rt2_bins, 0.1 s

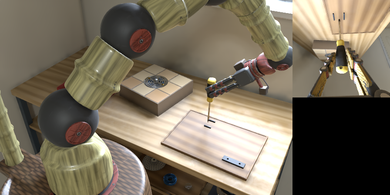R 652 -85 193, 0 73 -68, -100 -1 0, 33. Base. Camera -290 -450 849, 66 48 -57, 57 -82 -3

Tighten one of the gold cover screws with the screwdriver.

0 128 128 127 128 128 128 203 128 128 128
